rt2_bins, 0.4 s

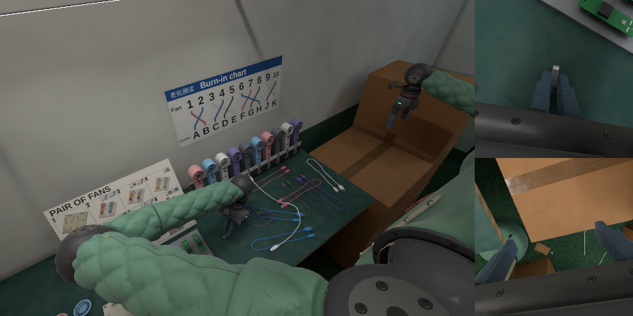R 462 -700 245, 0 0 -100, 0 -100 0, 110. L 581 154 17, -12 46 -88, 97 25 0, 11. Base. Camera 122 372 842, 64 -40 -66, -57 -82 -5

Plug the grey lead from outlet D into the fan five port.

0 128 128 128 128 128 128 0 129 127 146 127 127 126 255 128 128 128
